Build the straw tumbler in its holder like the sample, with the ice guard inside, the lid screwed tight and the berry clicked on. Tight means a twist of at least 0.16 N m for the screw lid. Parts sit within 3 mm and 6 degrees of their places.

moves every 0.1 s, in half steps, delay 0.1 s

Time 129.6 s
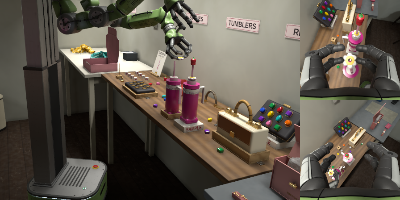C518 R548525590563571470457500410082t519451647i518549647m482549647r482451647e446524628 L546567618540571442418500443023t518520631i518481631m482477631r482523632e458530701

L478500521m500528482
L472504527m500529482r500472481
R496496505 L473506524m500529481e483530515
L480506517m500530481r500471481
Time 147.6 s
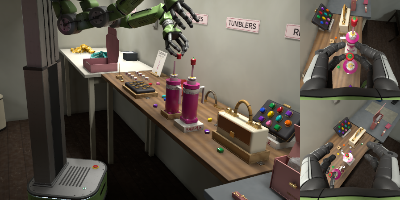C518 R547525590563571470457500410082t519451647i518549647m482549647r482451647e446524628 L542561622536568436413500451021t518519647i518481646m482481647r482519647e456531705

Lr500497499
hold
hold
hold
hold
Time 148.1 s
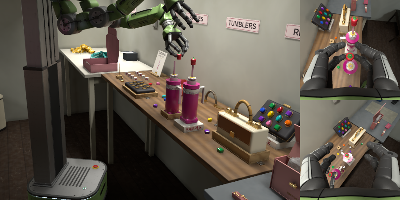C518 R548525590563571470457500410082t519451647i518549647m482549647r482451647e446524627 L542562621536568436413500451021t518519647i518481646m482481647r482519647e456531705

Lr500497498
L497498507
hold
hold
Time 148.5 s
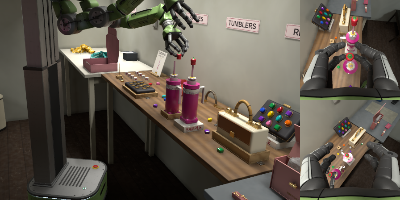C518 R548525590563571470457500410082t519451647i518549647m482549647r482451647e446524628 L542562622536568436413500451021t518519647i518481646m482481647r482518646e456532705

Lr500498499
hold
L495498503r500498500
L487498510
L479502520r500497500
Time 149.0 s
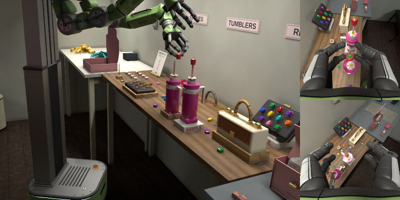C518 R548525590563571470457500410082t519451647i518549647m482549647r482451647e446524627 L542562622536568436413500451021t518519647i518481646m482481646r482519646e456532705

L478504521
L481506519
L487506513
L493504507
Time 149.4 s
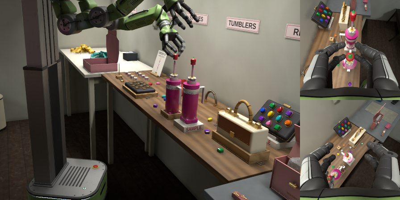C518 R547525590563571470457500410082t519451647i518549647m482549647r482451647e446524627 L538563626536568436413500451021t518519647i518481646m482481646r482519647e452535708

L495502503
hold
hold
hold
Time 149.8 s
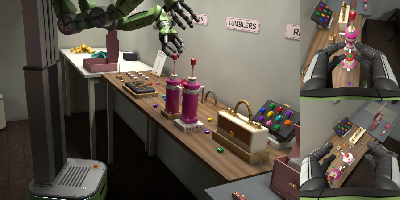C518 R548525590563571470457500410082t519451647i518549647m482549647r482451647e446524627 L538564626536568436413500451021t518519647i518481646m482481646r482519647e452536709

L496504505
L498510504
L498512504
L498512504
L498508504
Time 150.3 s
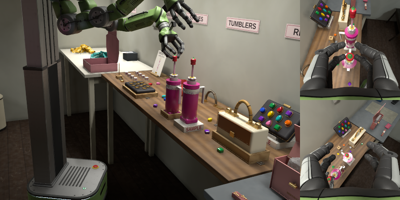C518 R547525590563571470457500410082t519451647i518549647m482549647r482451647e446524627 L538566626536568436413500451021t518519647i518481646m482481646r482519647e452537709

hold
hold
Lt500503500i500497500m500499500r500500499
Lt500507500i500492500m500494500r500505499
